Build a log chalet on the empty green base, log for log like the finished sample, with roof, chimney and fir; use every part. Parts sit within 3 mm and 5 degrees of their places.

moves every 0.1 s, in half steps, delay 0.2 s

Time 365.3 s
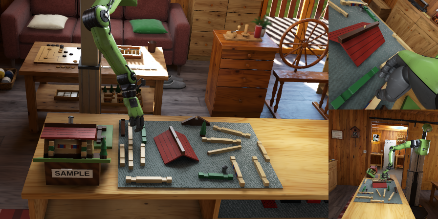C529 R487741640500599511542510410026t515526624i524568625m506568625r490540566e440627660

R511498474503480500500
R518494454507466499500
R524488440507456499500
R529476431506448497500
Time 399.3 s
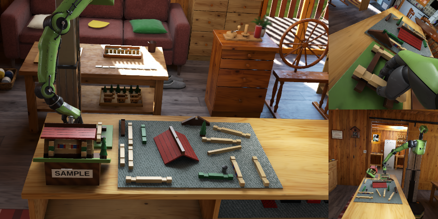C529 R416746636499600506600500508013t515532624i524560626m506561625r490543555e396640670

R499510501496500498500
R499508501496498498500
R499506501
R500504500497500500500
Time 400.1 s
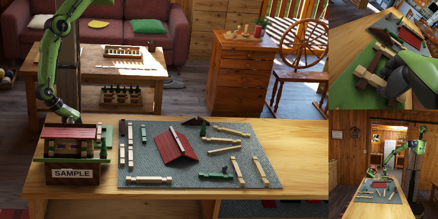C529 R416749636501600501600499508013t515532624i524560625m507561625r490543555e396643672

Rt500501500i501500500m499500500
Rt500499500i501502500m500502500
Rt500498500i500503500m500503500
Rt500497500i500503500m500503500
hold
Rt500499500i500502500m500502500r500499503
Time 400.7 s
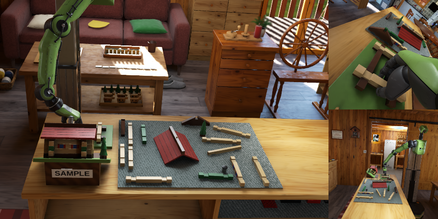C529 R416749636501600501600499508018t515530624i524563625m507563625r490543555e396643672

Rr500499505
R500490500504500502500t500498500i500504500m500503500r500499505
R500472497511500501500i500503500r500499505
R507456493516498499500r500499505
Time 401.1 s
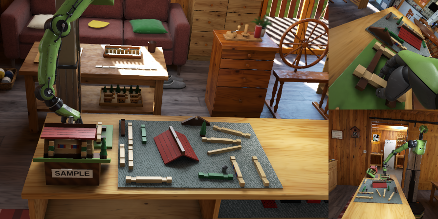C529 R416749636501600502600499508022t515528624i524565625m507565625r490542559e396643672

R515448489517494498500r500499505
R539456481513496502500
R572474470505504512500
R604494465495514518500
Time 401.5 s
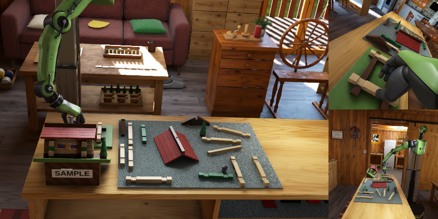C529 R418740635501599512599498511026t514526624i524568625m507567625r490541565e397638668

R623508466485522522500
R629510472476530522500
R624504482472534517500
R615496490470536511500
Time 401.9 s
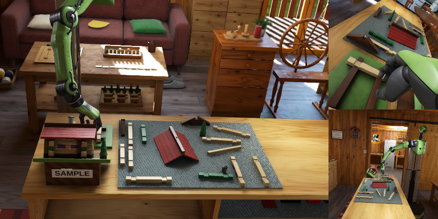C529 R440739628488599507599512498026t514526624i524568625m507567625r490541566e406630660

R609484495466538507500
R599472502464536503500
R582464507466534498500
R562462509472528496500
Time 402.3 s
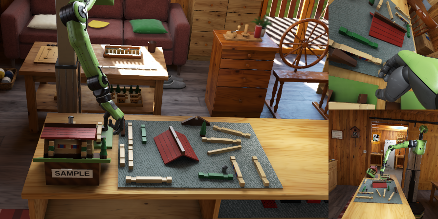C529 R463737625480597490594516469026t514526624i524568625m507567625r490541566e418623654

R542468508479520495500
R524478505486512496500
hold
hold
